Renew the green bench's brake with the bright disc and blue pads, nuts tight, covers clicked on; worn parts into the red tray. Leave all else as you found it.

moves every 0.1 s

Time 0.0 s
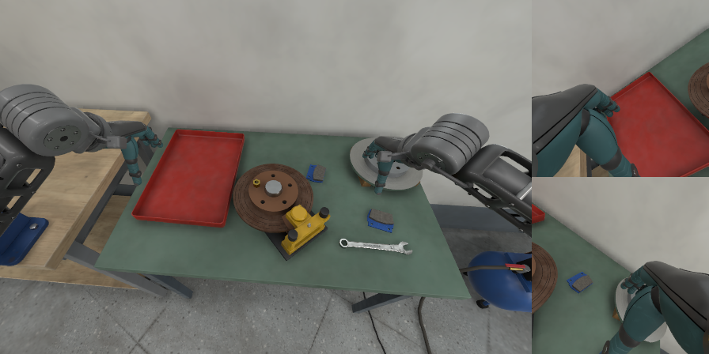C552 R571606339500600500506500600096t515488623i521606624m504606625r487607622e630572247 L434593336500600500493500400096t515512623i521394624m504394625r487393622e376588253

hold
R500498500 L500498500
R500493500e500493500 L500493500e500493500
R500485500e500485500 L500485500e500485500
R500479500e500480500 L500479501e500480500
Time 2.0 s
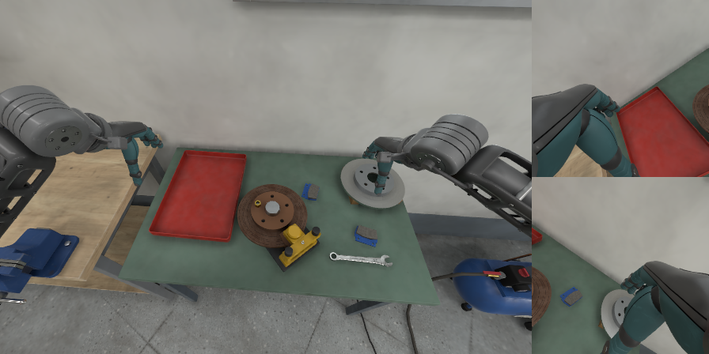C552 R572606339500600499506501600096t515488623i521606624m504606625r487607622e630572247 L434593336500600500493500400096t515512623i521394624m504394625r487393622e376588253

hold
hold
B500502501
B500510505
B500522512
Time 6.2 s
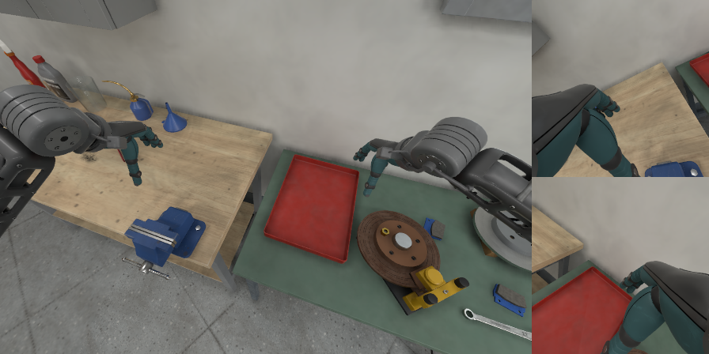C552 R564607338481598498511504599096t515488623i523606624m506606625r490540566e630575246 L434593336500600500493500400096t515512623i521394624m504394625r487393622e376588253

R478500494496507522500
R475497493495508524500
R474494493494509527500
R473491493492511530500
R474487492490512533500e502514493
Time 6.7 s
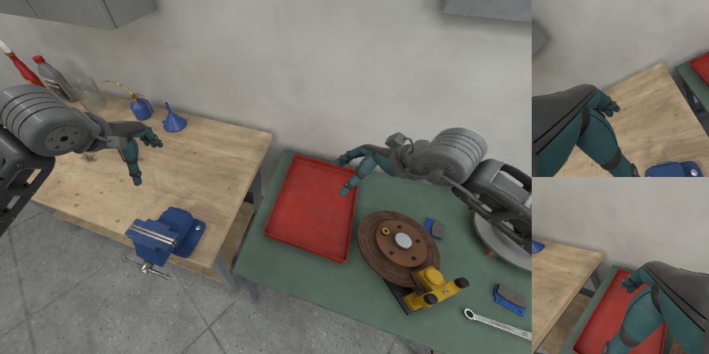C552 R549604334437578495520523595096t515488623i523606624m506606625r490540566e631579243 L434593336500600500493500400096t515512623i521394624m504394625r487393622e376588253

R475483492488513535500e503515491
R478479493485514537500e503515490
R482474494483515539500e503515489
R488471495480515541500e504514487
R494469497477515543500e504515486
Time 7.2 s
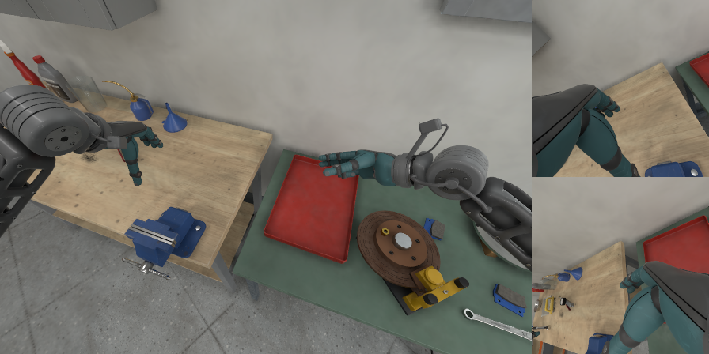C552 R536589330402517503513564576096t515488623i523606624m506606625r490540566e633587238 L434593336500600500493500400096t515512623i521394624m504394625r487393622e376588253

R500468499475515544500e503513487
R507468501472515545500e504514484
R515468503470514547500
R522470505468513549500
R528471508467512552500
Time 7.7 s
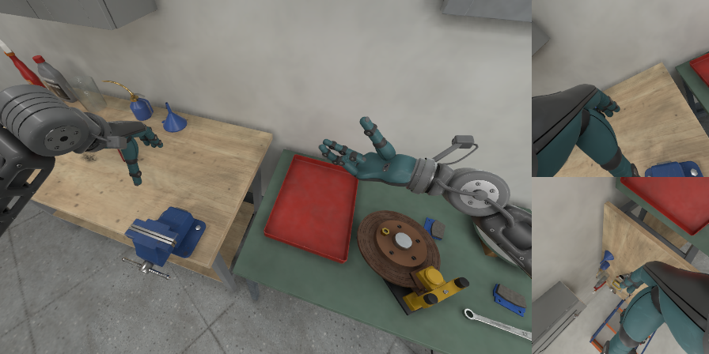C552 R543568333425448541460585534096t515488623i523606624m506606625r490540566e635593230 L434593336500600500493500400096t515512623i521394624m504394625r487393622e376588253

R533472509468512555500
R537477510470512555500
R538485510474512551500
R541494511478514546500
R546503511481517542500
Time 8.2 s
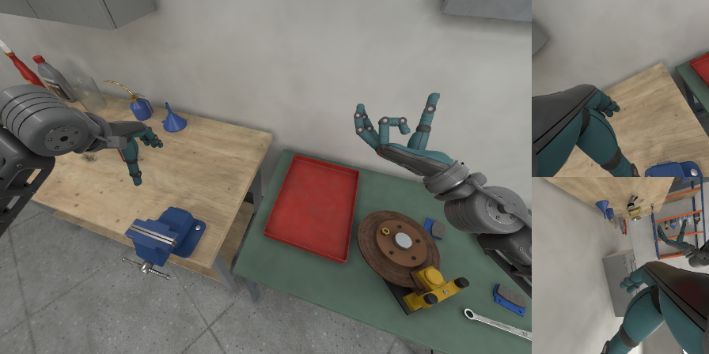C552 R566558340500444583405527518096t515488623i523606624m506606625r490540566e637597222 L434593336500600500493500400096t515512623i521394624m504394625r487393622e376588253

R552514511483520537500e497515490
R557527509482523531500e495518490
R560539504479525526500e495517488
R558549497477526523500e495517487
R554558489475525520500e495516487
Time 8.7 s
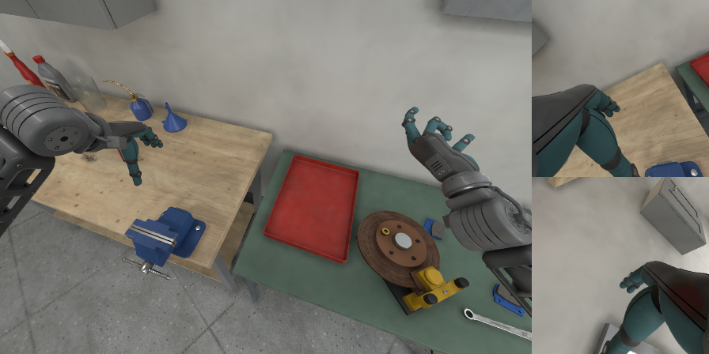C552 R599577344557494582418488556096t515488623i523606624m506606625r490540566e635605216 L434593336500600500493500400096t515512623i521394624m504394625r487393622e376588253

R547564480472522518500e495516485
R539567471470520517500e494515485
R531567463469518516500e494514485
R525565456468516518500e494514483
R521559450471515521500e493514481
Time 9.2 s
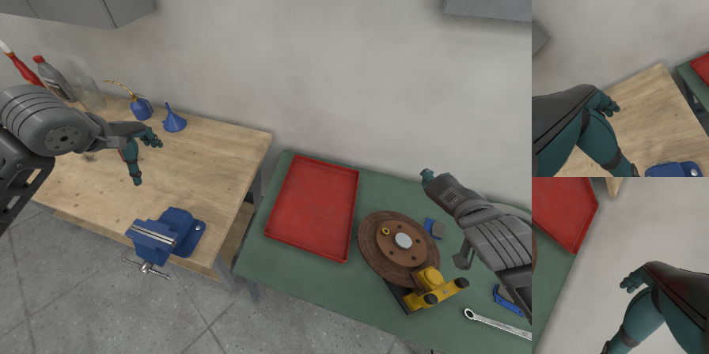C552 R620614325573553544445506584096t515488623i523606624m506606625r490540566e633612206 L434593336500600500493500400096t515512623i521394624m504394625r487393622e376588253

R518546452478517525500e491515479
R518530461488520526500e491514481
R519518472496522525500e491511482
R520512477501523524500e492510482
R520509478502523522500e492508481
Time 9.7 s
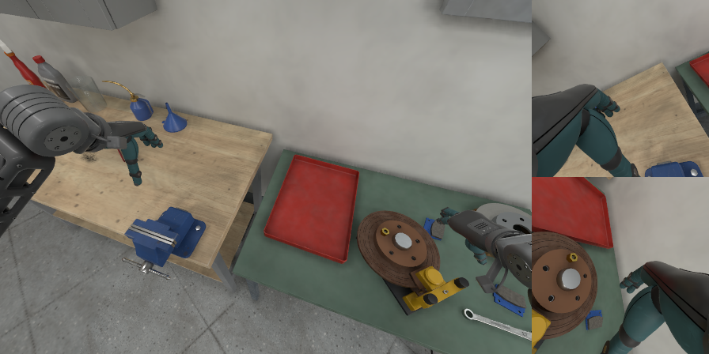C552 R629632304546588508475504597096t515488623i523606624m506606625r490540566e628619195 L434593336500600500493500400096t515512623i521394624m504394625r487393622e376588253

R519508478502521519500e492507482
R518506480502520517500e493505483
R517506481502518516500e494505484
R516504481502517514500e494504485
R514503482501515511500e495503487
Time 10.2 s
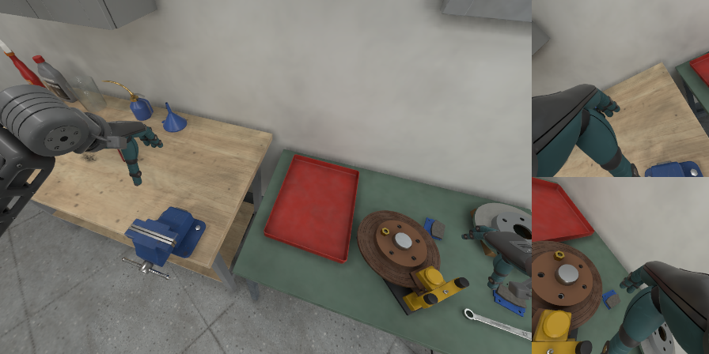C552 R637636293516599500512498599096t515488623i523606624m506606625r490540566e624622186 L434593336500600500493500400096t515512623i521394624m504394625r487393622e376588253

R513503485501513509500e496501489
R511502487501511508500e496501490
R509501489501509507500e497501492
R506501491500506505500e498500494
R504501494500504503500e498500496
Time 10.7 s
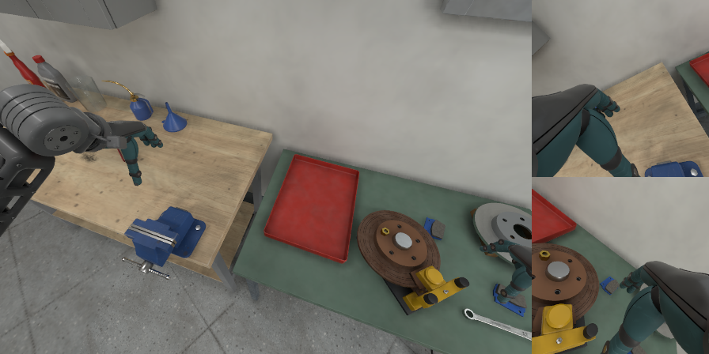C552 R642637286502600500530500595096t515488623i523606624m506606625r490540566e622623181 L434593336500600500493500400096t515512623i521394624m504394625r487393622e376588254

R503501497500503502500e499500497
R501501499
hold
hold
hold
R500515500t500506501i500490501m500493500
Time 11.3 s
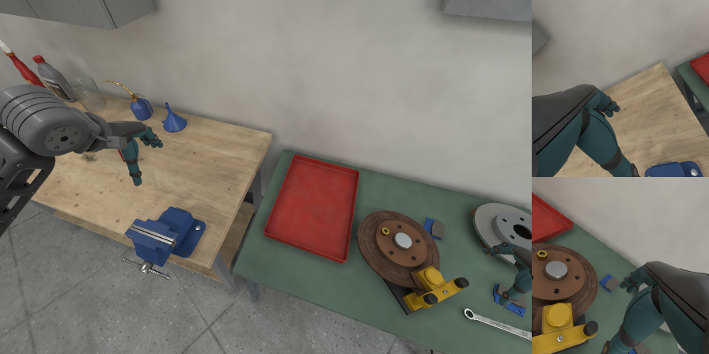C552 R643637285500600500533500594096t515488623i523606624m506606625r490540566e622623180 L434593336500600500493500400096t515512623i521394624m504394625r487393622e376588253

R500530500t500512501i500485501m500488500
R499535500t500514501i501487500m500488500
R499531500501499499500t500513500i501489500m500488500
R501519500t500512500i500488500m500488500
R500507500t500513500i500487500m500488500
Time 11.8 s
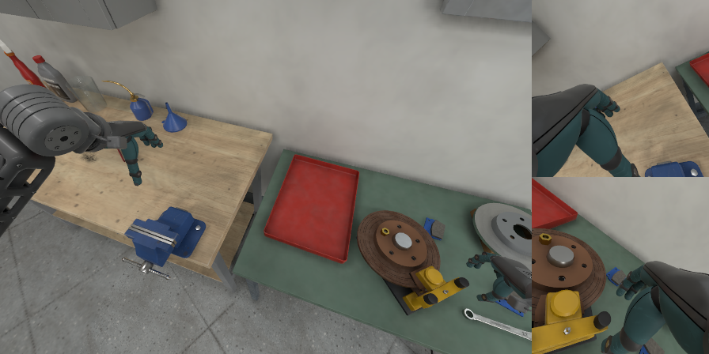C552 R643652285500600500532500595065t515506624i524585625m506588625r490540566e617626177 L434593336500600500493500400096t515512623i521394624m504394625r487393622e377588253

Rt500513500i500490500m500488500
Rt500504500i500495500m500495500
Rt500502500i500498500m500495500
Rt500502500i500499500m500496500
Rt500509499i499495499m500495499r500500499
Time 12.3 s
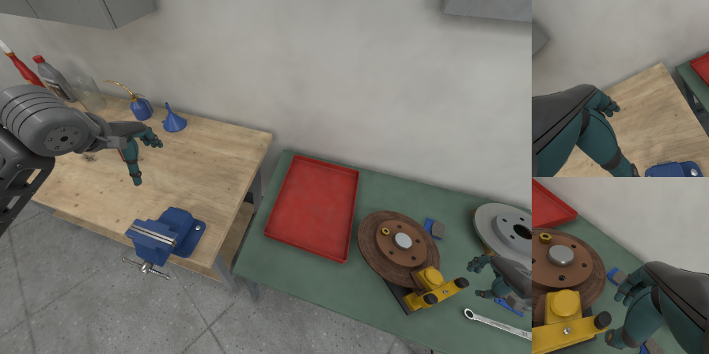C552 R643652285501600500532500595044t515517624i524575625m506576625r490540566e617626177 L434593336500600500493500400096t515512623i521394624m504394625r487393622e376588253

Rt500503500i500499500m500498500r500501500
Rt501509499i500496500m500495499r500500499
Rt500498500i500502500m500501500r500500501
Ri500502500
hold
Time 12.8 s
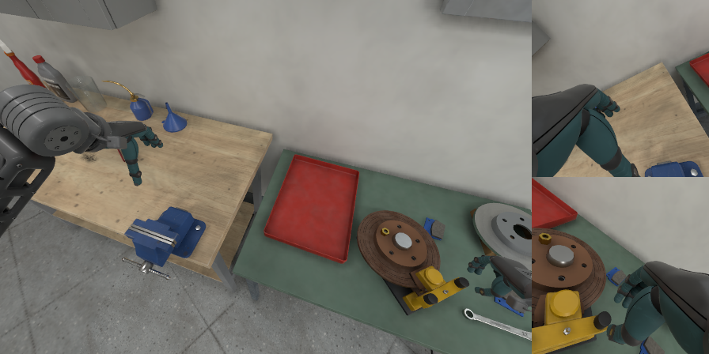C552 R643652285501600500532499595037t515522624i523573625m506574625r490540566e617626177 L434593336500600500493500400096t515512623i521394624m504394625r487393622e376588253

hold
hold
R500511500
R501522499501500501500
R500526499
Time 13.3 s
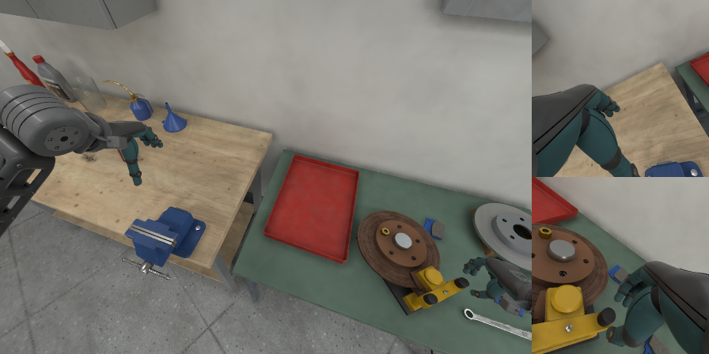C552 R643658285500600501532499595039t515520624i524574625m506574625r490540566e615627176 L434593336500600500493500400096t515512623i521394624m504394625r487393622e376588253

R499523500
R500513500
R500504500
hold
Rt500504500i500496500m500496500
R500500500
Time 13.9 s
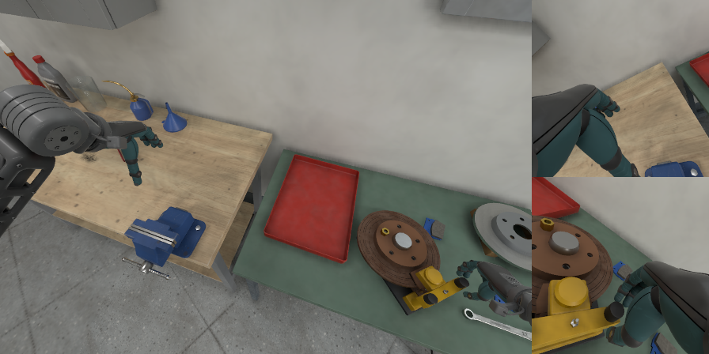C552 R643663285500600501532499595038t515521624i524573625m506574625r490540566e614629175 L434593336500600500493500400096t515512623i521394624m504394625r487393622e376588253

Rt500504500i500496500m500496500
Rt500503500i500496500m500496500
Rt500503500i500496500m500496500
Rt500503500i500496500m500496500
Rt500503500i500501500m500496500
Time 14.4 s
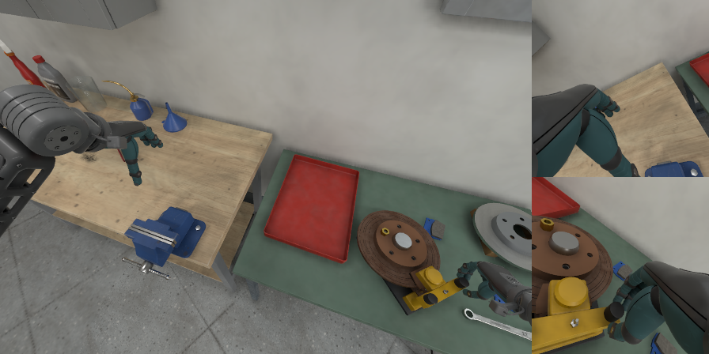C552 R643663285500600501532499595026t515526624i524568625m506567625r490540566e614629175 L434593336500600500493500400096t515512623i521394624m504394625r487393622e376588253

Rt500503500i500501500m500496500
Rt500503500m500496500
Rt500498500m500496500
Rm500496500
Rm500496500
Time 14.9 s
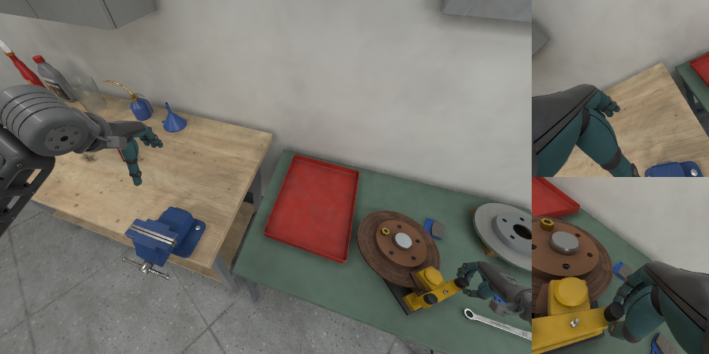C552 R643663285500600501532499595023t515527624i524569625m506561625r490540566e614629175 L434593336500600500493500400096t515512623i521394624m504394625r487393622e376588253

Rm500496500
Rm500495500
Rm500495500
Rm500494499
Rm500493499
Rt500504499i500498499m500496498r500500499
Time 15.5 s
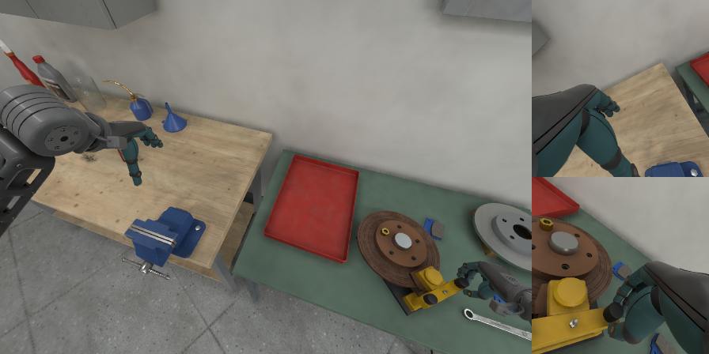C552 R643662285500600501532499595021t515526624i524568625m506556627r490540566e614629175 L434593336500600500493500400096t515512623i521394624m504394625r487393622e376588253

Rt501517496i499491498m500491495r500500498
Rt503530490i498485496m499485491r500500497
Rt504535484i498481494m498481488r500500497
Rt504532484m498481488r500500497
Rt504533484i497480493m497480489r500500497
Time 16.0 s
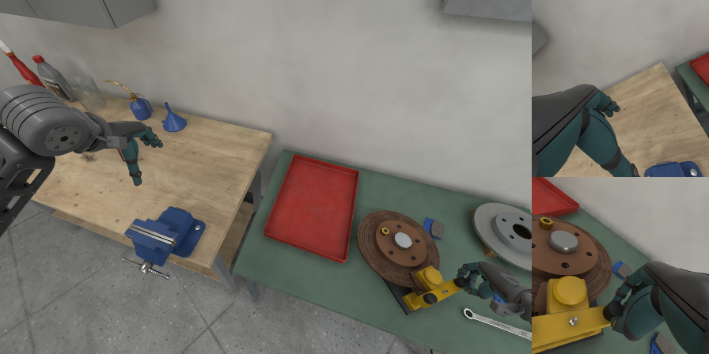C552 R643663285500600501532499595003t515536622i525567625m505542618r490540562e613629175 L434593336500600500493500400096t515512623i521394624m504394625r487393622e376588254

Rt505532484i496476491m500497501r500500497
Rt505531485m499493497r500500497
R498496501t505533484i496475491m499492496r500501497
R497492501t505534483i496474491m499491495r500501497
R499492501
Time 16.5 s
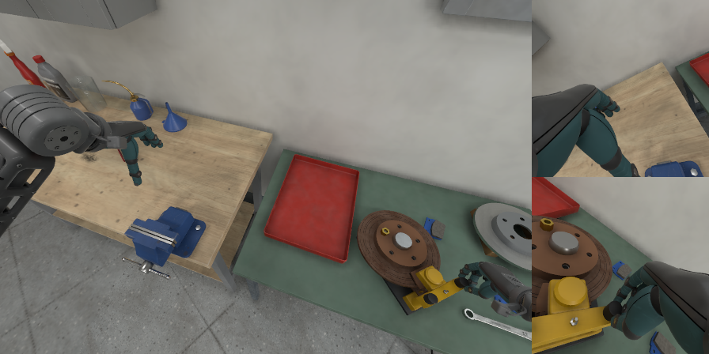C552 R643662285500600501532499595002t515536623i523567626m505539620r490541557e614629175 L434593336500600500493500400096t515512623i521394624m504394625r487393622e376588253

R499493502t505534483i497471489m499491495r500501498
R499499501t504531486i496473490m499493496
R500503501t503524491i499476492m499496498r500501499
Rt502523491m500499499r500502499
R500501501t502525490m500498499
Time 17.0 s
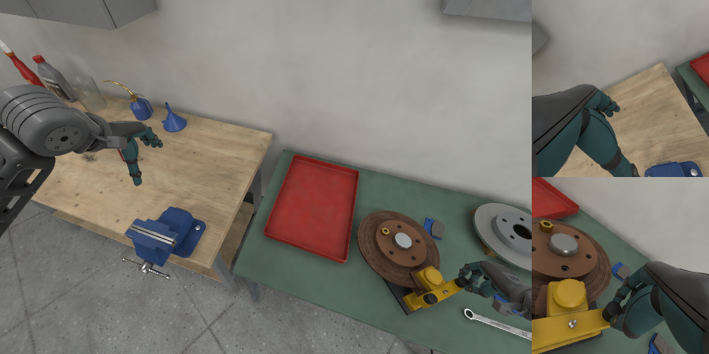C552 R643661285500600501532499595001t515535624i525566626m505538620r490543555e614629176 L434593336500600500493500400096t515512623i521394624m504394625r487393622e376588253

Rt503529487i496476491m499496497
Rt504532484i495475490m499494495r500500501
Rt505535482i495472489m499492494
Rm499493495
Rt503528487i501475491m499494496
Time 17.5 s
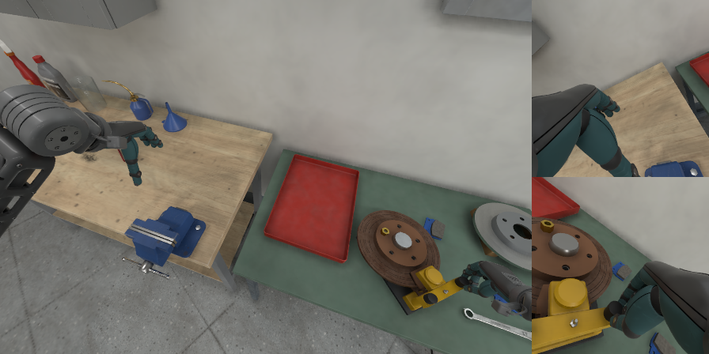C552 R643661285500600501532499595000t516536623i516567626m505535618r490544556e614629176 L434593336500600500493500400096t515512623i521394624m504394625r487393622e376588254

Rt500510497i505489498m500501500
Rt499498500i504501500m500504502
Rt499496500i499503500m501506502
Rt499495500i499505500m500507502
Rt499484500i500514498m500526505r500498504
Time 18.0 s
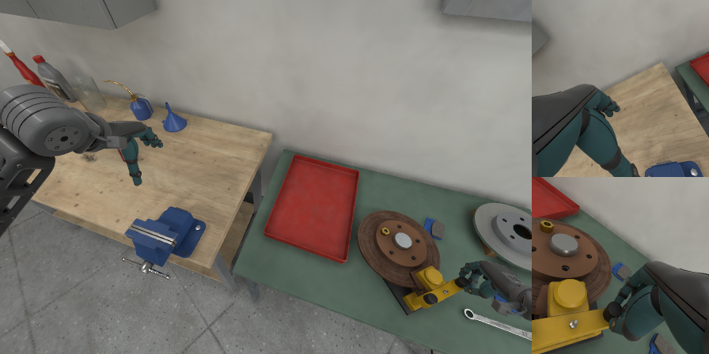C552 R643661285500600501532499595010t516531624i521571627m505542619r490544556e614629176 L434593336500600500493500400096t515512623i521394624m504394625r487393622e376588253

Ri502510499m501531506r500497506
Rt500492500i503502499m501528504r500497507
Rt500499501i502493500m501518502r500499505
Rt500502501m501506501r500500504
Rm500500501
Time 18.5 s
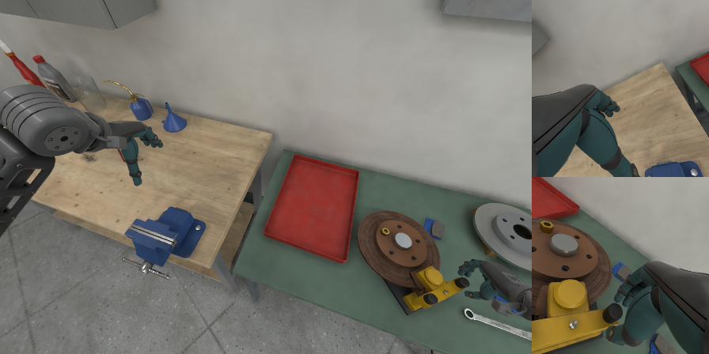C552 R643661285500600501532499595038t515521625i523573625m506575625r490541565e614629176 L434593336500600500493500400096t515512623i521394624m504394625r487393622e376588253

hold
Rm500498500
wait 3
R500501500t500506500i500495500m500495500
hold
Rt500505500i500495500m500495500
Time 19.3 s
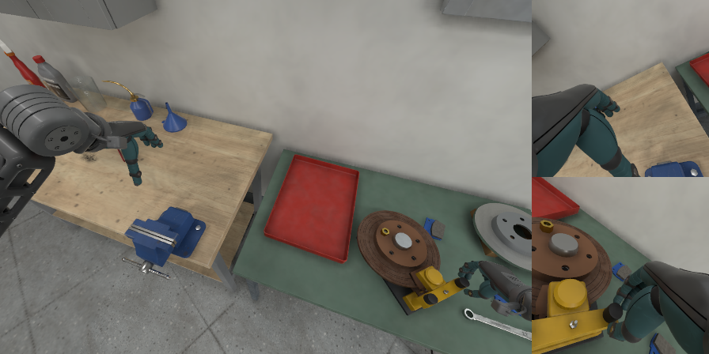C552 R643661285500600501532499595027t516526625i523568625m506568625r490541566e614629176 L434593336500600500493500400096t515512623i521394624m504394625r487393622e376588253

Rt500505500i500495500m500495500
Rt499505500i500495500m500495500
Rt499505500i500499500m500495500
Rt500500499m500495500
Rm500495500
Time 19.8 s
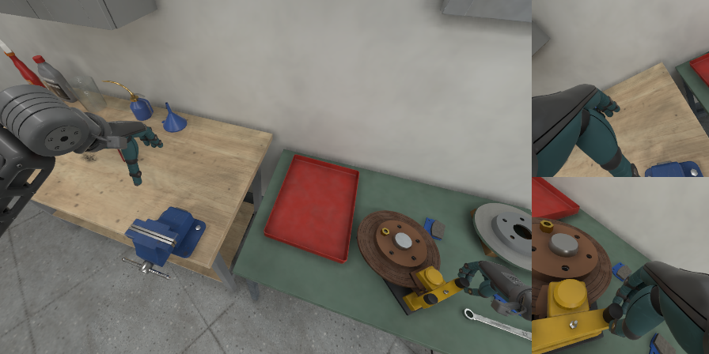C552 R643661285500600501532499595019t515530624i524567626m506561626r490541566e614629176 L434593336500600500493500400096t515512623i521394624m504394625r487393622e376588253

Rm500495500
hold
Rt500504500i500496499m500498499
Rt500507499i500495499m500498498r500500497
hold
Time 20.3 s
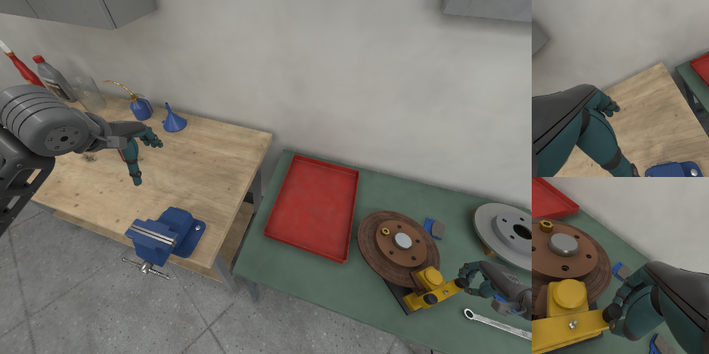C552 R643661285500600501532499595015t515531624i524566626m506557625r490541564e614629176 L434593336500600500493500400096t515512623i521394624m504394625r487393622e376588253

Rt501507498i499495498m500497498r500500497
Rt502508498i499494499r500500497
R500498500i499494498
R500495500t502508498i499493498m499497499r500500497
R500492500t502509498i499492498r500501497
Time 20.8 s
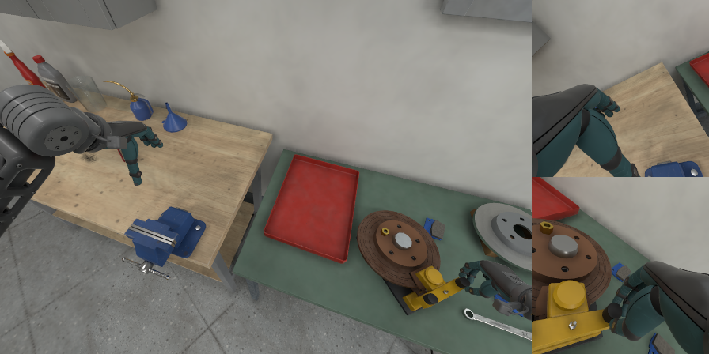C552 R643660285500600501532499595013t515532624i524565625m506556624r490541560e614628176 L434593336500600500493500400096t515512623i521394624m504394625r487393622e376588253

R500492500
R500495500t502510497m500499500r500501497
R500498500i498491498
Rr500501498
hold
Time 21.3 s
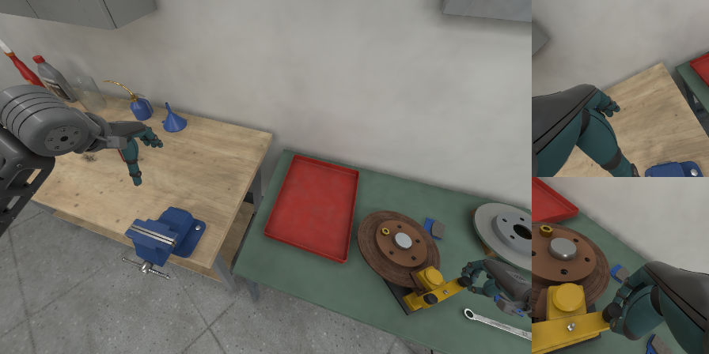C552 R643658285500600501532499595013t515533624i524566626m506555624r490542556e615628176 L434593336500600500493500400096t515512623i521394624m504394625r487393622e376588253

R500498500
R500487500500499500500
R501479501500497500500
R508490511500491500500
R516509521500486500500
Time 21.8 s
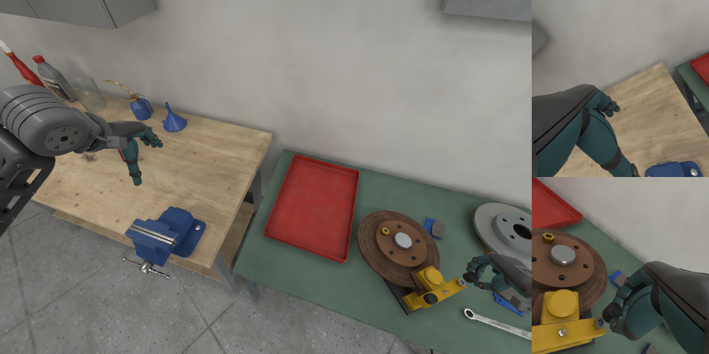C552 R645654288500600501523499597013t515533624i523566626m506555624r490543556e618626178 L434593336500600500493500400096t515512623i521394624m504394625r487393622e377588254

R520524526500483500500
R520532527500483500500t501511497i499489497
R520536527500484500500t502512497m500498500
R520536527500484500500
R518537524501485499500t503513496i498488496
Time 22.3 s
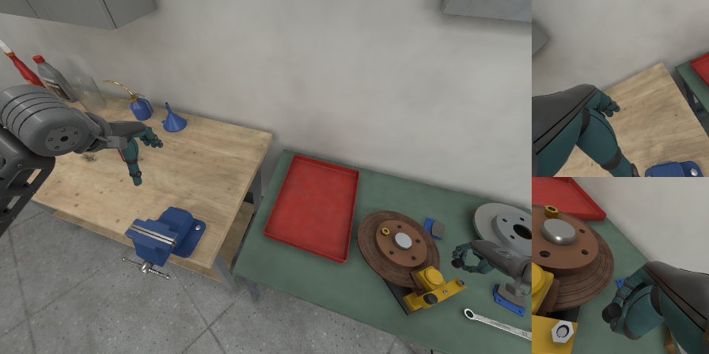C552 R656672303499600500492500600012t514533624i524565626m506555625r490543556e625622195 L434593336500600500493500400096t515512623i521394624m504394625r487393622e376588253

R515538519501487499500
R508536510500491500500
R503529503500495500500
R500517500
hold
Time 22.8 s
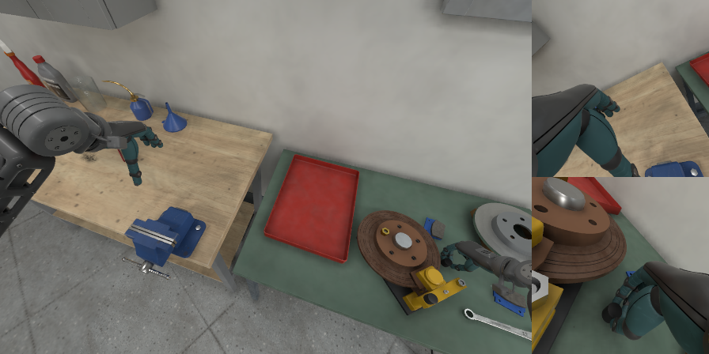C552 R659686307499600501480499598012t514533624i524565626m506555625r490543556e623624207 L434593336500600500493500400096t515512623i521394624m504394625r487393622e377588254

R500500500
hold
hold
hold
R500501500
R500504500
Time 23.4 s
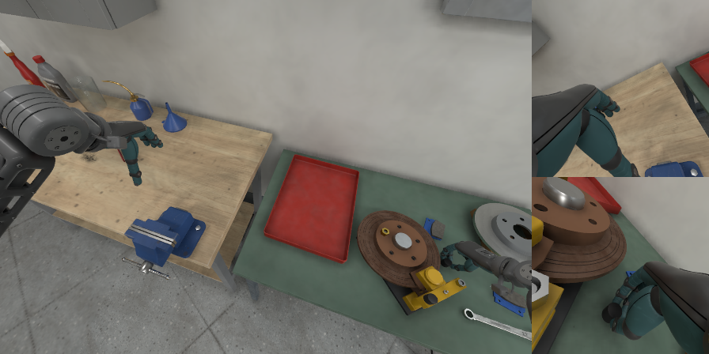C552 R659686307500600501481499598012t514533624i524565626m506555625r490543556e623624207 L434593336500600500493500400096t515512623i521394624m504394625r487393622e376588253

R500505500
R500505500
R500505500
R500500500
hold
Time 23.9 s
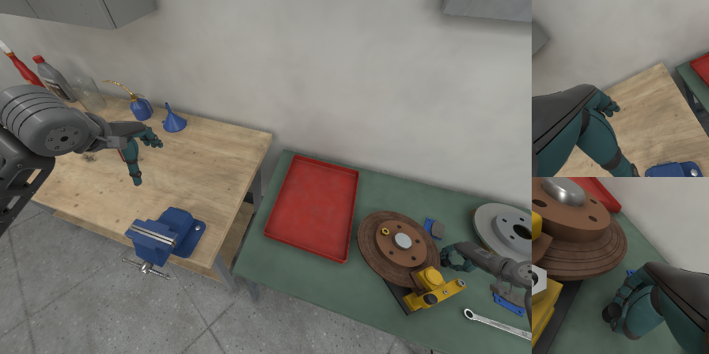C552 R659687307500600501481499598011t514533624i524565626m506555625r490543556e623624208 L434593336500600500493500400096t515512623i521394624m504394625r487393622e376588253

hold
hold
Rt504513496m501500500
hold
Rt503511497i498490497
R500500499t501504499i499496499m499500500
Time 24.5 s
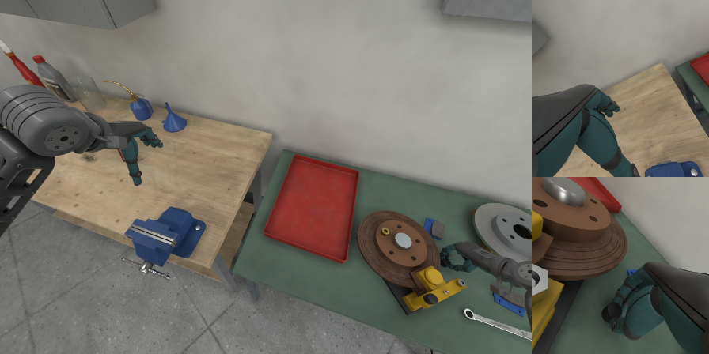C552 R659687307500600501481499598012t515533624i524565626m507555625r490543556e623624208 L434593336500600500493500400096t515512623i521394624m504394625r487393622e376588253

Rt499499500i500501500
Rt499497500i500503500m499503500
Rt500495500i500504500m500505500
Rt500487500i500512499m500519500r500499504
Rt501489500i500508499r500499505
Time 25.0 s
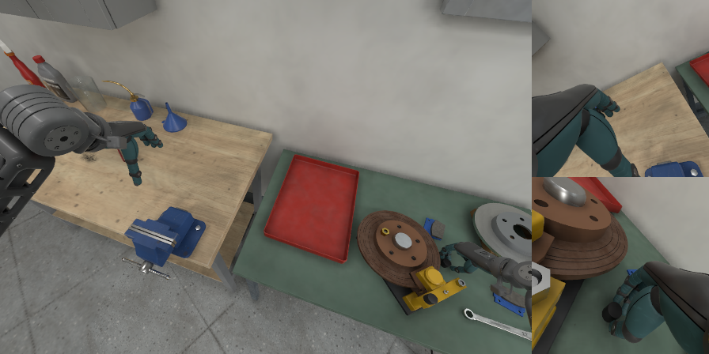C552 R659687307500600501481499598026t514526624i524572626m506563625r490542556e623624207 L434593336500600500493500400096t515512623i521394624m504394625r487393622e376588253

Ri500503500m501512500r500499505
Rr500499506
Ri500498500r500499505
Ri500499500r500499504
hold
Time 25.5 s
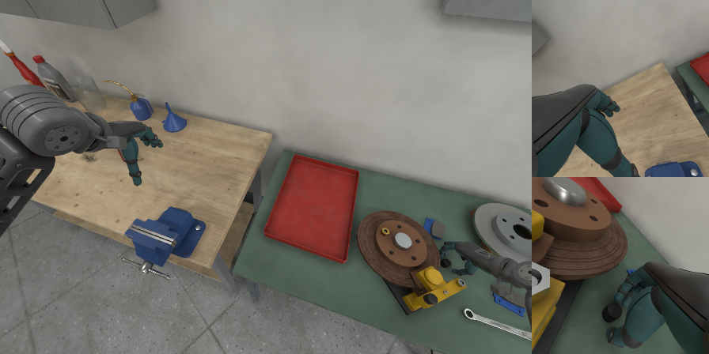C552 R659687307500600501481499598040t515519624i524575625m507574625r490540566e623624207 L434593336500600500493500400096t515512623i521394624m504394625r487393622e376588253

hold
R500486500
R500471500500502500500
R501458500500509500500
R500451499500516500500
